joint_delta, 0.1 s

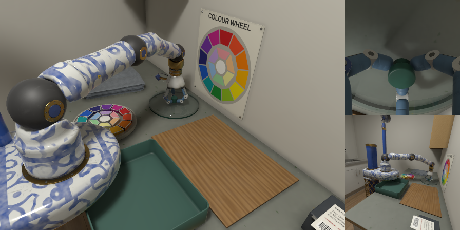R joints -30 80 0 33 0 67 22, 625 319 19, 0 0 -100, 99 13 0, 24, tips 0 -22 133, 17 10 133, -16 9 133. Torso joints 582. Base. Camera 75 -515 614, 45 69 -56, 85 -53 3

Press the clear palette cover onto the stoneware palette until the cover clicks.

R500500500501500499500482t500511493i485491489m515491489 B500500500
